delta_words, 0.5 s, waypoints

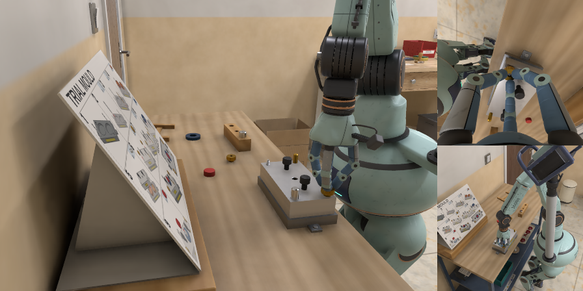R 227 337 669, 0 100 -1, -100 0 -4, 12, tips 0 -14 146, 11 5 146, -13 8 147. Base. Camera 428, 0 36 93, 100 0 0

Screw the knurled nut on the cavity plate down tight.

R right 1 down 7 tipaway 0 open 24t500489500i511508501m491504499 B500500500
